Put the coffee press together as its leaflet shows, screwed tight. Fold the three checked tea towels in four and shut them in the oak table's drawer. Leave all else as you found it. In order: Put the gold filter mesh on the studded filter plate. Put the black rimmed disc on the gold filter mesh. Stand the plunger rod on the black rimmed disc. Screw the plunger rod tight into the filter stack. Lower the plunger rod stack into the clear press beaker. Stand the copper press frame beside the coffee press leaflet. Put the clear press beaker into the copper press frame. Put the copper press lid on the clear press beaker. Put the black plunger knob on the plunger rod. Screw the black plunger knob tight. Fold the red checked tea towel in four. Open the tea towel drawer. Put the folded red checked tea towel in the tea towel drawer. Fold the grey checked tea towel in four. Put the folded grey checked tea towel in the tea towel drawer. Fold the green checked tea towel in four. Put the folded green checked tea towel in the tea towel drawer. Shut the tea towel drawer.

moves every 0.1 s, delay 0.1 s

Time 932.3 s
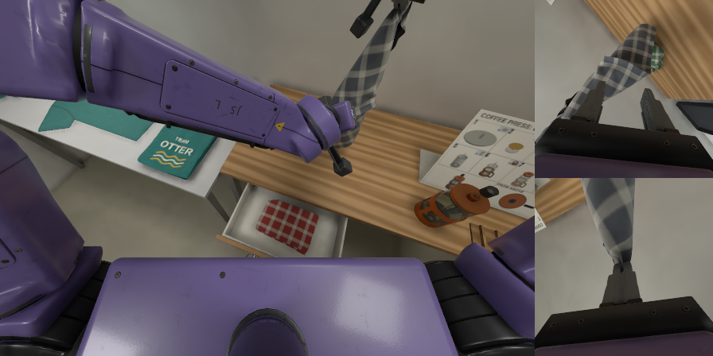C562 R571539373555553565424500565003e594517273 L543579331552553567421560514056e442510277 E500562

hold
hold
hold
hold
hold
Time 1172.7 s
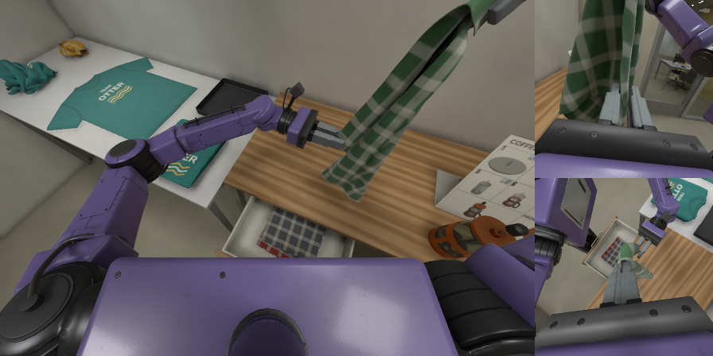C562 R568526319446582481467500594002e616533266 L547588320590500456456500410016e423590307 E500562

L500501501500500500497
hold
hold
hold
hold
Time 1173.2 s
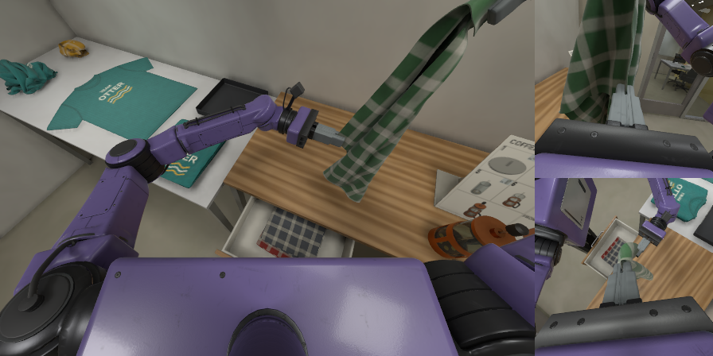C562 R568526319446582481467500594002e616533266 L547588321590500456456500410002e423590307 E500562

hold
hold
hold
hold
hold
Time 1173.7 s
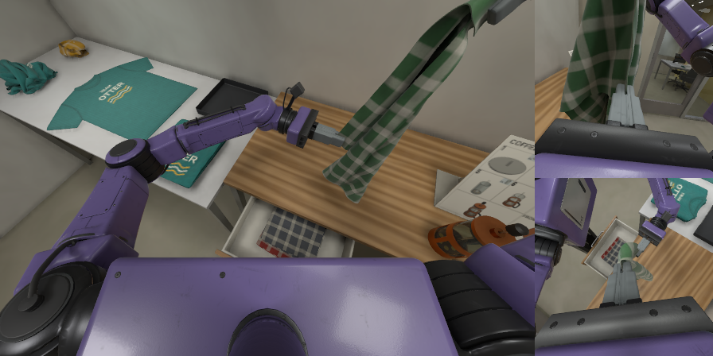C562 R568526319446582481467500594002e616533266 L547588321590500456456500410002e423590307 E500562

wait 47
Le499488503
Le497479504
L500500500e498473505
L499500499499500500500e498481503
R500501501 L499500499498499499500e498492501
R501502502501499499500 L498499498496498498500
